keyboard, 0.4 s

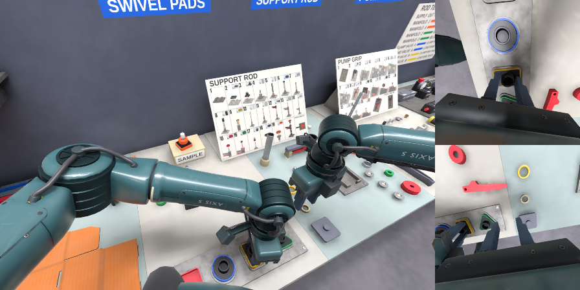R 220 429 285, 0 100 -1, 91 0 41, 35. L 88 502 198, -4 100 0, -10 -1 100, 31. Base. Camera 536, 0 65 76, 100 0 0

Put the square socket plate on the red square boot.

L> a1 r9 w1 z5
